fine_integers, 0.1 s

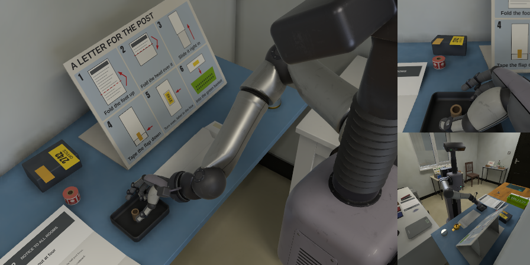R 448 125 42, 21 71 -67, 96 -28 -1, 35, tips 13 7 105, 12 73 106, 6 36 62, -9 34 55. Base. Camera -76 388 846, 52 -46 -72, -69 -72 -4
44837,12531,4150,-20018,-14901,-8801,3514,1271,681,10480,1221,7270,10565,555,3640,6197,-854,3351,5506,0,0,0

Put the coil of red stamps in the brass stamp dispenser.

49400,14015,5619,-20102,-14552,-9138,4333,1281,82,10453,1232,7720,10539,555,3659,6120,-857,3386,5430,1,-2,0
